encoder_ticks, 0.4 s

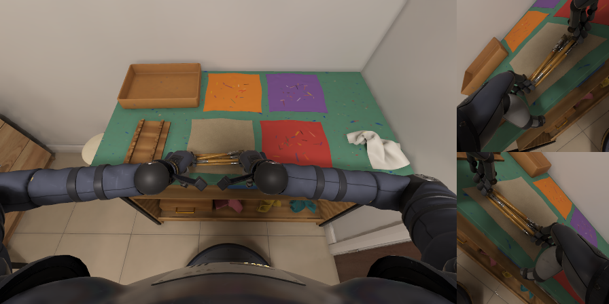R joints 42 35 -82 125 10 -84 74, 401 -56 816, 1 0 -100, 98 20 1, 60, tips 15 10 124, 21 84 126, 4 84 125, -13 85 122, -28 87 109. L joints 48 50 -89 130 12 -72 77, 400 128 816, 1 -1 -100, -98 21 -2, 60, tips 15 -10 125, 21 -84 125, 4 -85 126, -13 -85 121, -28 -87 109. Torso joints 707. Base. Head 0 58. Camera 119 0 1404, 53 0 -85, 0 -100 0
2526,2450,1111,3472,2161,1097,2894,60,15,10,124,21,84,126,4,84,125,-13,85,122,-28,87,109,2590,2622,1041,3525,2186,1226,2928,60,15,-10,125,21,-84,125,4,-85,126,-13,-85,121,-28,-87,109,707,0,0,2048,2049,2709

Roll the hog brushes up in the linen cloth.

2523,2450,1094,3444,2147,1126,2904,59,15,10,124,21,84,126,4,84,125,-13,85,122,-28,87,109,2576,2614,1036,3496,2168,1249,2930,60,15,-10,125,21,-85,125,4,-84,126,-13,-85,121,-28,-88,109,707,0,0,2048,2050,2708
